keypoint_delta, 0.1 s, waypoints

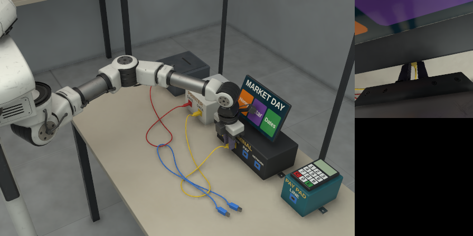R 180 955 1081, 10 99 7, 51 1 -86, 16. Base. Camera 1006, 0 61 79, 100 0 0

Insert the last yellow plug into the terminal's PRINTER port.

R508501505513499489497498516 B500500500
